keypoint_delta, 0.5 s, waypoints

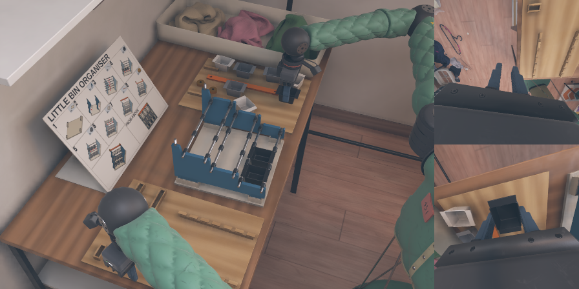R 239 1024 1207, 0 100 0, -35 0 -93, 51. L -170 878 467, 0 100 -1, 60 1 80, 22. Camera 1105, 0 73 69, 100 0 0

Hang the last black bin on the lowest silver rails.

R424450315497500495505499501 L499501501501500499500500499
